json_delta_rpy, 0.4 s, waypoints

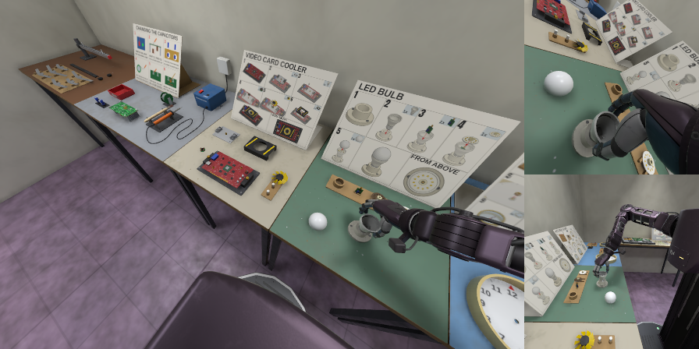R 433 -117 76, -1 1 -100, 76 65 0, 56, tips 13 5 105, 19 73 105, 5 73 106, -9 34 55, -18 32 50. Base. Camera 113 37 549, 50 32 -80, 54 -84 0

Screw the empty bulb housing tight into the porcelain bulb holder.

{"arm": {"position": {"x": 1.3, "y": -0.4, "z": -0.3}, "rotation": {"roll": 0.0, "pitch": 0.0, "yaw": -0.1}, "grip": 0.67, "thumb": {"thumb_x": -0.1, "thumb_y": 0.1, "thumb_z": 0.0}, "index": {"index_x": 0.0, "index_y": -2.6, "index_z": 0.0}, "middle": {"middle_x": 0.0, "middle_y": -2.5, "middle_z": 0.0}, "ring": {"ring_x": 0.0, "ring_y": 0.0, "ring_z": 0.5}, "little": {"little_x": 0.5, "little_y": 0.0, "little_z": -0.5}}, "base": {"forward": -0.1, "left": -0.1, "turn_left": 0.0}}
